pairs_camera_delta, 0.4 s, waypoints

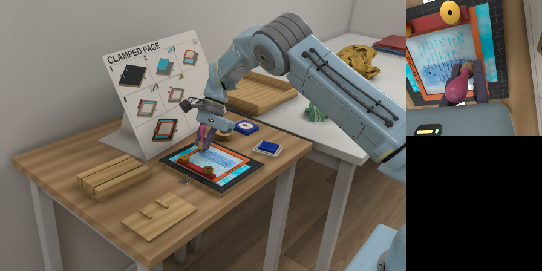R -10 19 1123, -34 94 10, -76 -33 56, 19. Camera 1383, 5 -89 -46

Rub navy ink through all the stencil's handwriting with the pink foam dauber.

position x=-3 y=+8 z=-12 rotation rx=+0.1 ry=+0.0 rz=+0.0 grip=-19
